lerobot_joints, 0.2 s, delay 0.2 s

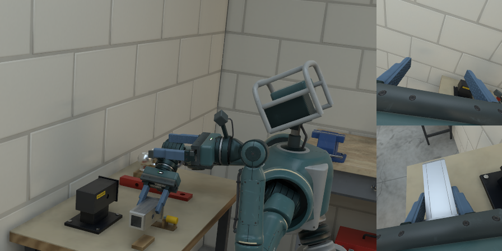R joints 79 5 -69 95 -105 63 7, 425 195 94, 14 73 -67, 98 -18 0, 50. L joints 22 67 59 123 -99 89 14, 332 464 369, 100 -6 -7, -6 -100 5, 110. Torso joints 258. Base. Camera 73 1705 733, 16 -96 -24, -98 -19 9
{"right_j1.pos": 79.3, "right_j2.pos": 4.9, "right_j3.pos": -69.2, "right_j4.pos": 94.5, "right_j5.pos": -105.2, "right_j6.pos": 62.7, "right_j7.pos": 6.8, "right_grip.pos": 45, "left_j1.pos": 22.1, "left_j2.pos": 66.5, "left_j3.pos": 59.3, "left_j4.pos": 122.8, "left_j5.pos": -98.5, "left_j6.pos": 89.3, "left_j7.pos": 14.4, "left_grip.pos": 100, "t1.pos": 257.9, "forward.pos": 0.0, "left.pos": 0.0, "turn_left.pos": 0.0}

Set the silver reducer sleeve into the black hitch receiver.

{"right_j1.pos": 79.5, "right_j2.pos": 18.4, "right_j3.pos": -62.6, "right_j4.pos": 99.9, "right_j5.pos": -95.1, "right_j6.pos": 66.9, "right_j7.pos": -1.8, "right_grip.pos": 35, "left_j1.pos": 22.1, "left_j2.pos": 66.5, "left_j3.pos": 59.4, "left_j4.pos": 122.8, "left_j5.pos": -98.5, "left_j6.pos": 89.4, "left_j7.pos": 14.4, "left_grip.pos": 100, "t1.pos": 258.1, "forward.pos": -0.1, "left.pos": 0.0, "turn_left.pos": 0.0}
